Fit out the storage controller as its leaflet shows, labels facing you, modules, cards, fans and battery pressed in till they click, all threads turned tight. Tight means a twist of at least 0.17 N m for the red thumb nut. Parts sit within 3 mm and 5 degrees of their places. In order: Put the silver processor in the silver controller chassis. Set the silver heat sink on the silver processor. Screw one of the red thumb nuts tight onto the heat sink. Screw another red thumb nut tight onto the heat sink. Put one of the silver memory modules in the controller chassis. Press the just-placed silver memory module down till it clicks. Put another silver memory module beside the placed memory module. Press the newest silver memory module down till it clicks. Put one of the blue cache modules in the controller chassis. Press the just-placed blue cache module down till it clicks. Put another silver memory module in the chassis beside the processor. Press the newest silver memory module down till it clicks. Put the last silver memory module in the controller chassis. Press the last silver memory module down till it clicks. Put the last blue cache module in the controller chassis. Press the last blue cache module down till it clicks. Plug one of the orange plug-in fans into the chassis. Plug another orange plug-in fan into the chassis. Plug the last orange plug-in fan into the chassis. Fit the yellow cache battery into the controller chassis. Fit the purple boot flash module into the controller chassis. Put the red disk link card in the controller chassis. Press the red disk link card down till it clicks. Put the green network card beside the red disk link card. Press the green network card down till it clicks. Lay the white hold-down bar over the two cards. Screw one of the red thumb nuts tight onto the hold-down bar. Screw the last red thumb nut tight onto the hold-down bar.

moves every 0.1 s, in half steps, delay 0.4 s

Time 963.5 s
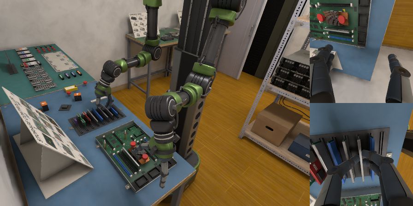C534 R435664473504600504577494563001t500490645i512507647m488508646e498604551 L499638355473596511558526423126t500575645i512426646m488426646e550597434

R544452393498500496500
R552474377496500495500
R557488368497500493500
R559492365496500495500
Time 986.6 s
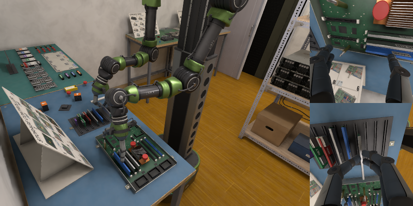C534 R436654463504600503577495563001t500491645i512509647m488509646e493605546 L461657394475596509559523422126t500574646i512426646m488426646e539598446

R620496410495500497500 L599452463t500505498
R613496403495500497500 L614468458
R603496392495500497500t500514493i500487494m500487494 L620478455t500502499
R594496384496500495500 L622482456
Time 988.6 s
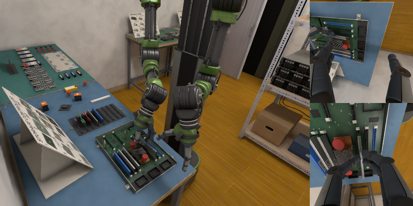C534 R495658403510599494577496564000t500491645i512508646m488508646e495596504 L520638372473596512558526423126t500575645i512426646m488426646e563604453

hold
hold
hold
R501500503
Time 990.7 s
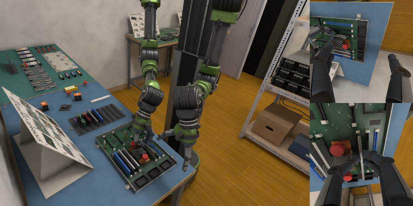C534 R494662404514599495576492564000t500491645i512508646m488508646e494596504 L520638372473596512558526423126t500575645i512426646m488426646e563604453

hold
hold
R505512503497500505500t500524486i500477488m500478489
R507512504495500508500t500526485i500476487m500477488
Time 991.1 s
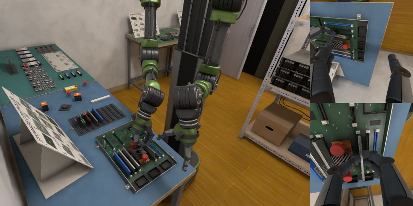C534 R493662404513599497576492564000t500492644i512508646m488508646e494596503 L520638372473596512558526423126t500575645i512426646m488426646e563604453

R508514505495500508500
R507518504
hold
Rt500527483i500477488
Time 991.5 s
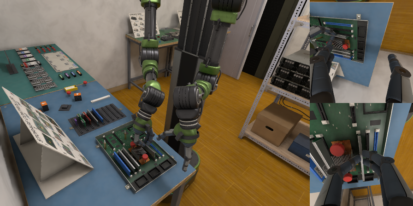C534 R494662404512599496576494564000t500492644i512508646m488508646e494596503 L520638372473596512558526423126t500575645i512426646m488426646e563604453

hold
hold
R503510502503500502500
R504506500506500502500
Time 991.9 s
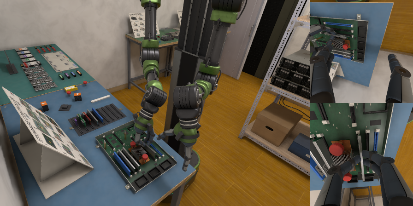C534 R494663404509599494576497564000t500492644i512508646m488508646e495596504 L520638372473596512558526423126t500575645i512426646m488426646e563604453

R503504499510500504500
R504504498510500504500
R504508498508500503500
R506512499
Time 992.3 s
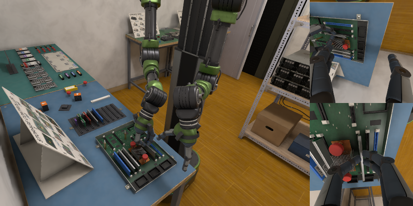C534 R494663404508599494576497564000t500492644i512508646m488508646e495596504 L520638372473596512558526423126t500575645i512426646m488426646e563604453

R504514500
R504516500
L500500500
hold
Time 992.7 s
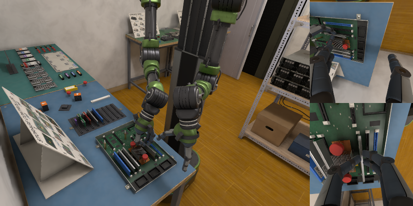C534 R494663404507600499577496564000t500492644i512509646m488508646e496595502 L520638372473596512558526423126t500575645i512426646m488426646e563604453

hold
R503510499t500514493i500487495m500487495
R504504500t500499500i500499500m500499500
R504502500499500502500t500498500i500501500m500501500
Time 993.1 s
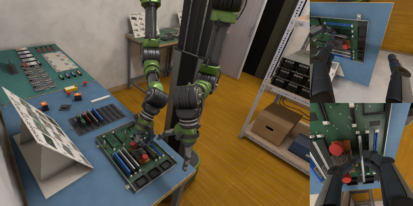C534 R494663404507600499577495564000t500493643i512509646m488509646e496595501 L520638372473596512558526423126t500575645i512426646m488426646e563604453

R504500500498500503500t500497500i500502500m500502500
R502496501497500505500i500502500
R501492503496500507500m500501500
R500492504494500506500
R498492503494500506500
R499494502
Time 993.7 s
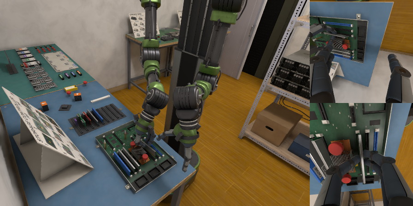C534 R494663404506600499577496564004t500490644i512511647m488511646e496595501 L520638372473596512558526423126t500575645i512426646m488426646e563604453

R499496502498500503500i500501499m500501499
Rt500499501m500502500
R499498502t500497501i500502500
Rt500497502
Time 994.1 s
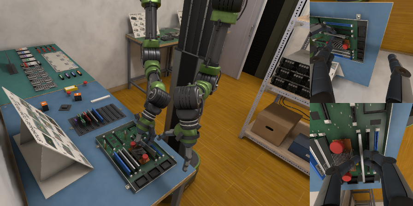C534 R494662404503600496577500564006t500489643i512512647m488512646e496596502 L521638372473596512558526423126t500575645i512426646m488426646e564604453

Rt500497501
Rt500498501
hold
R500484504
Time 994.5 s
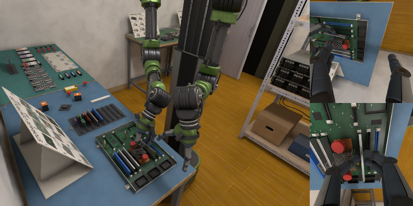C534 R494662403501600496577502564008t500488644i512513646m488513646e497596503 L520638372473596512558526423126t500575645i512426646m488426646e563604453

R497458505
R479440518m500501500
R449436539
R418448562503500499500 L486504522
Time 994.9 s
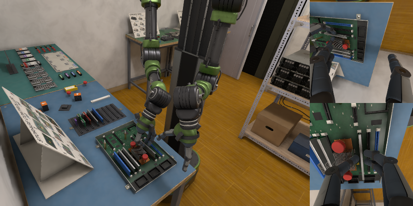C534 R494662404501600496577502564011t500486645i512514647m488513646e497596503 L520638372473596512558526423126t500575645i512426646m488426646e563604453

R397466577 L460514553
R387482585504500498500 L436524583
R384492587 L421532604
R384494587503500499500 L415536612
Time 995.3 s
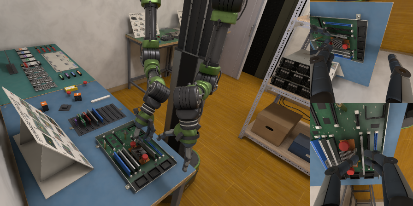C534 R491654405501600495577502564012t500485645i512514647m488514646e495597506 L520638372473596512558526423126t500575645i512426646m488426646e563604453

R385496588504500500500 L413538615
R385496588504502500500 L413536615
R384496587504502500500 L413536615
R384496587 L416536610
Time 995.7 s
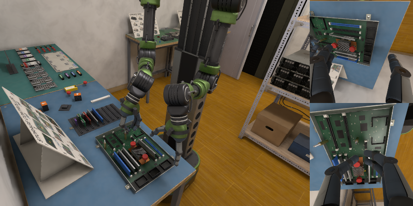C534 R474650418503600497577500564012t500485645i512514647m488514646e490601517 L512641382473596512558526423126t500575645i512426646m488426646e565604458

R384496587503500499500 L422534605
R384496587503500499500 L439526585
R384496587506500499500 L463514552
R385502586 L484506525
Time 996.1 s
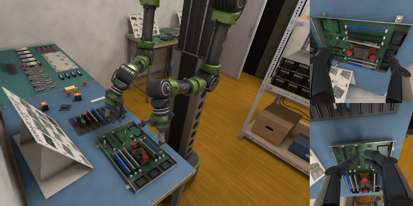C534 R455650431503600499577498564012t500485645i512514647m488514646e487603526 L497647400474596512558525423126t500575645i512426646m488426646e567605462

R388514583
R409532570503500499500
R440552547 L502500501500500500500
R470552526
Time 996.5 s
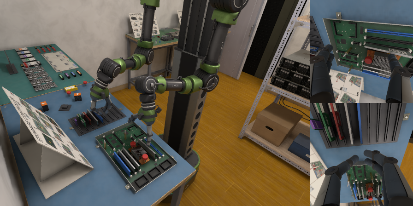C534 R435649445504600501577497564012t500485645i512514647m488514646e486604532 L486652414474596511558525423126t500575645i512426646m488426646e566605463

R488536511
hold
hold
hold
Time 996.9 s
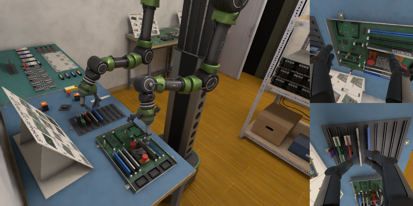C534 R420653456505600502577495564012t500485645i512514647m488514646e484604533 L486652415473596512558526423126t500575645i512426646m488426646e566605463

hold
hold
R502500501
hold
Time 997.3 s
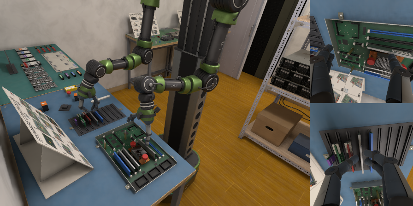C534 R418658457505600503577495564012t500485645i512514647m488514646e484604534 L486652415473596512558526423126t500575645i512426646m488426646e566605463

R503500499
hold
hold
R502498501
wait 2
R502508504502502501500 L502506504
R502516504 L501514506
R502522504 L501516506
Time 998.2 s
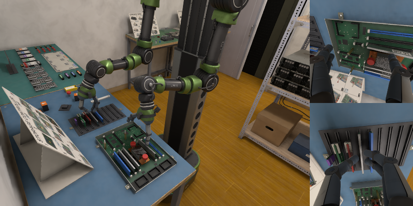C534 R418658457505600503577495564012t500485645i512514647m488514646e484604534 L486652415473596512558526423126t500575645i512426646m488426646e566605463

R502520501 L501516503
R502518501 L502516501
R502514501t500504500i500496500m500497500 L502520501
R502510501t500505500i500495500m500496500 L502526501
R500508500i500495500m500496500 L502534501
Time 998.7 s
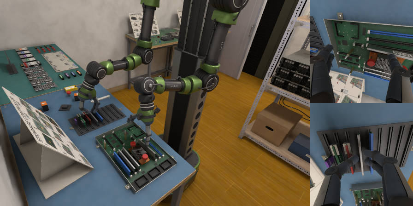C534 R418660457504600503578495563012t500485645i512514647m488514646e484604534 L486654415473596512558526423126t500575645i512426646m488426646e566605463

Rt500505500i500495500m500496500 L504538500
R501502498t500499500i500499500m500496500 L504540500
Rt500501500m500499500 L506538499t500499501
Rt500511495i500491496m500493497 L504536498
